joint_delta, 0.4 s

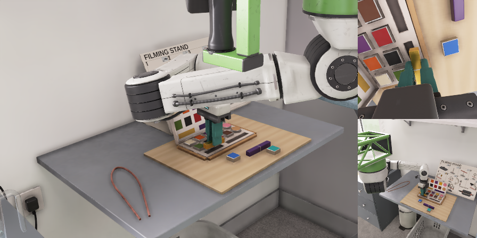R joints -44 80 96 106 -78 -87 32, 744 -77 54, 0 0 -100, -100 8 0, 15. Torso joints 374. Base. Camera -84 725 609, 72 -58 -39, -65 -76 -5

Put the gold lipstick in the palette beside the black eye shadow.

R512492505481508507437495 B500500500
